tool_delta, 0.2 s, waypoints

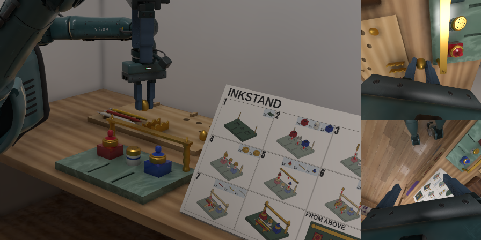R -60 212 1020, 0 100 0, -18 0 98, 110. L -84 478 1550, 1 100 0, -87 1 -50, 23. Base. Camera 613, 1 32 95, 100 -3 0

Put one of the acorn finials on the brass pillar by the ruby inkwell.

R500500500500500500500 L482553500499500492477 B500500500
